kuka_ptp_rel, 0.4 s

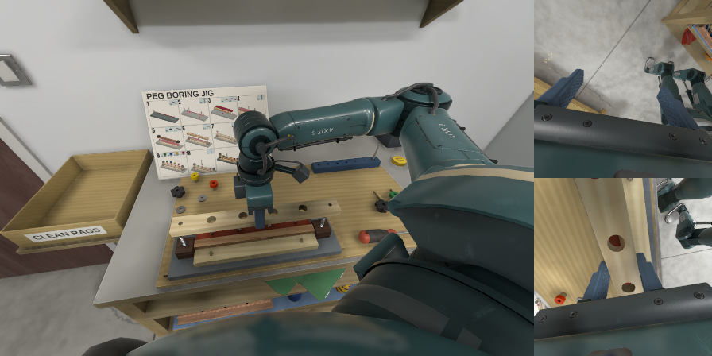R joints 88 58 -90 129 -92 89 8, 347 -206 130, 0 -1 -100, -89 46 -1, 39. L joints 48 114 -34 108 110 -100 4, 271 514 289, 0 0 -100, 0 -100 0, 110. Torso joints 433. Base. Head -36 42. Camera 98 -49 508, 60 -44 -67, -59 -81 0

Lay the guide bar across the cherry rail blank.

R: PTP_REL {A1 1.04, A2 -1.80, A3 -0.99, A4 -0.16, A5 0.36, A6 -0.36, A7 1.39}
R: GRIP(0.0)
L: PTP_REL {A1 -0.09, A2 -0.10, A3 0.13, A4 -0.20, A5 -0.02, A6 -0.13, A7 -0.08}
